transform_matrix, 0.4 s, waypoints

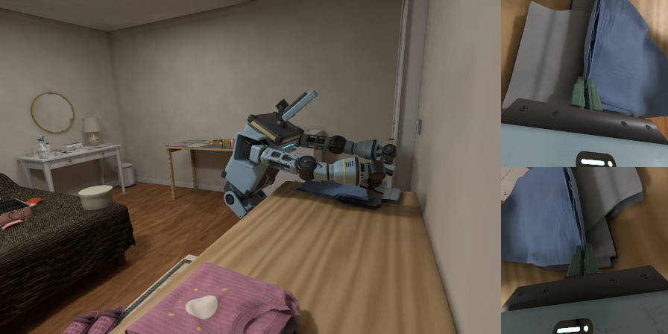R 670 -95 837, -17 59 -79, 97 -4 -24, 5. L 674 122 841, -20 -58 -79, -97 2 24, 5. Base. Camera 864 -1531 1333, -52 82 -24, 85 52 -4
right matrix: 0.169 0.971 -0.169 0.670 0.807 -0.038 0.589 -0.095 0.566 -0.236 -0.790 0.837; gripper: 0.005
left matrix: 0.119 -0.972 -0.205 0.674 -0.818 0.021 -0.575 0.122 0.563 0.236 -0.792 0.841; gripper: 0.005
base: 0.000 0.000 0.000

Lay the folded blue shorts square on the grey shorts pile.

right matrix: 0.163 0.973 -0.161 0.670 0.811 -0.039 0.584 -0.096 0.562 -0.225 -0.796 0.836; gripper: 0.015
left matrix: 0.113 -0.974 -0.198 0.674 -0.818 0.022 -0.575 0.123 0.564 0.227 -0.794 0.840; gripper: 0.015
